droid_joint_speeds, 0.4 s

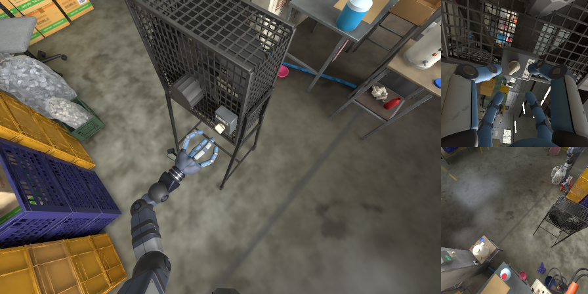R joints -73 7 68 69 5 43, 398 265 1021, 100 8 0, 4 -50 87, 67, tips 0 -41 146, 42 0 147, 0 42 146, -42 0 146. Torso joints 516. Base. Head 44 69. Camera 240 39 1659, 26 25 -93, 70 -71 0

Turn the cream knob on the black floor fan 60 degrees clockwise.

[0.39, 0.15, -0.21, -0.40, 0.14, 0.02, 0.63, 0.000, 0.016, 0.001, -0.020, 0.000, -0.002, 0.000, -0.016, 0.000, 0.016, 0.000, 0.000, 0.000, 0.000, 0.000, 0.000, 0.00, 0.00]
